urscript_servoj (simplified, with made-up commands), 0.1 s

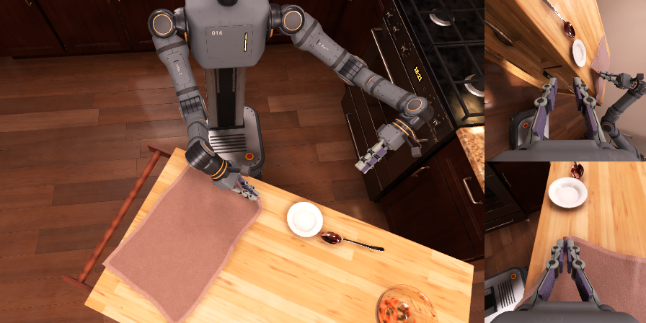R joints 47 -14 80 27 -100 -45, 647 25 978, 30 64 -71, 91 -42 0, 3. L joints 38 52 75 94 -90 15, 599 389 1016, 47 -67 -57, 3 -64 77, 30. Torso joints 618. Camera 1002 -78 1948, -44 8 -90, 11 99 3
right: servoj([0.8290, -0.2481, 1.3937, 0.4733, -1.7370, -0.7936])
right: rq_move(247)
left: servoj([0.6652, 0.9101, 1.3093, 1.6488, -1.5693, 0.2548])
left: rq_move(183)
set_torso([0.618])

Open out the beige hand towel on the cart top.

right: servoj([0.8465, -0.2724, 1.2667, 0.5457, -1.7137, -0.9446])
right: rq_move(255)
